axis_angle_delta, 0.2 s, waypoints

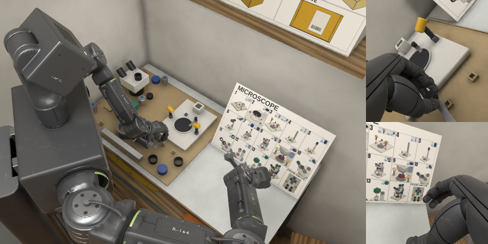R 550 -92 270, 0 31 -95, 100 -1 0, 55, tips 13 6 104, 20 73 105, 5 73 106, -8 34 55, -18 32 50. L 362 308 57, 6 6 -100, -94 -34 -8, 7, tips 12 -29 105, 21 -48 106, 5 -49 105, -8 -35 50, -18 -34 45. Base. Camera 149 -554 1278, 21 59 -78, 94 -34 0

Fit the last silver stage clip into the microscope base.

right position: 0.0 0.0 0.0; gripper: 5.5; thumb: 0.0 0.0 0.0; index: 0.0 0.0 0.0; middle: 0.0 0.0 0.0; little: 0.0 0.1 -0.1
left position: 1.4 0.8 0.6; rotation: -0.40 0.86 -0.32 1.6; gripper: 0.0; thumb: 0.1 -0.7 -0.2; index: -0.1 0.5 -0.2; middle: 0.0 0.1 0.0; ring: 0.0 0.1 0.0; little: 0.0 0.0 0.0
base: 0.0 0.0 0.0
